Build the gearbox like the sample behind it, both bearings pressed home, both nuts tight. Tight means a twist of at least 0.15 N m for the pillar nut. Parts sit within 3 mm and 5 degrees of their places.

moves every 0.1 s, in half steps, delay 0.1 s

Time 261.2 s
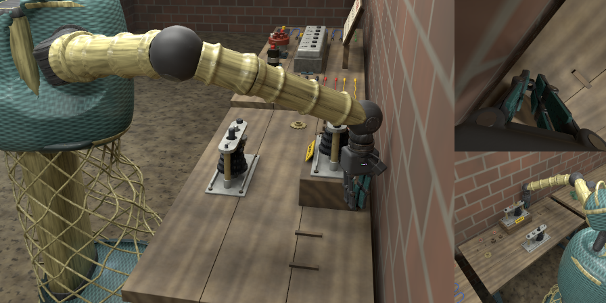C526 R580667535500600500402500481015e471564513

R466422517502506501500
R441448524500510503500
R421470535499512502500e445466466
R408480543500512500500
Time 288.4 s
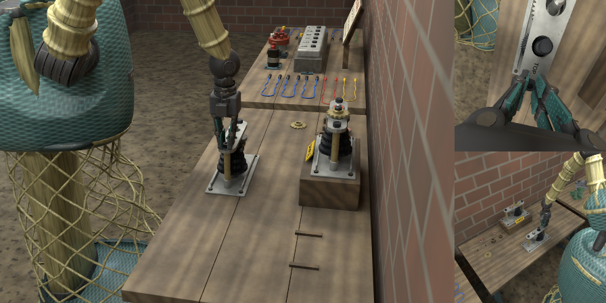C526 R497649582501600500597499476015e445483571

R496502509500604503500e514494564
R495502511500592503500
R495502511500570503500e513498565
R495502511500544503500e512500552
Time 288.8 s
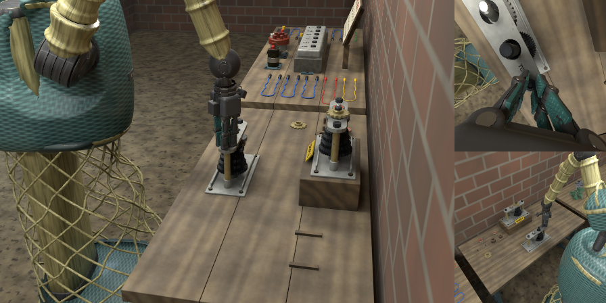C526 R497648582501600500546500411015e447482585

R495502511500520503500e507502525
Re504502505
hold
hold
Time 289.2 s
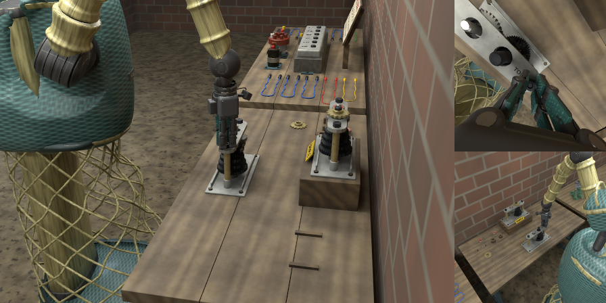C526 R497648582501600499527499404015e449482593

R500498503500500500500
hold
hold
hold
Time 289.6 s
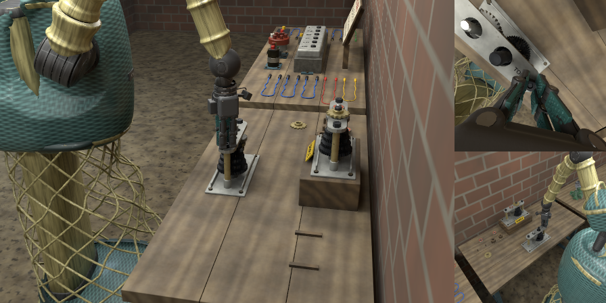C526 R497648582501600499527499404015e449482593

R500500500
hold
hold
hold
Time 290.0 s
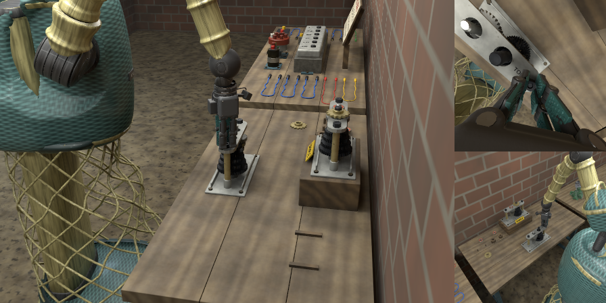C526 R497648582501600499527499404015e449482592

R500500500500500500513
hold
hold
hold
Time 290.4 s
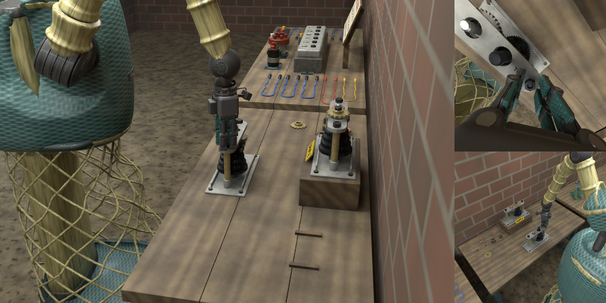C526 R497648582501600499527499404028e449482592

R499500502500494500500
R497500508502476501500
R496500509502452501500
R497500505503426500500
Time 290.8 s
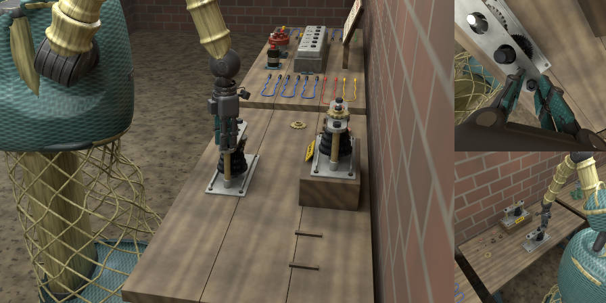C526 R496649583500600500539500408028e449482591

R499500502501406498500e490504439
R502500501501398498500
R502500501501396498500
R500500503503396500500e489512426
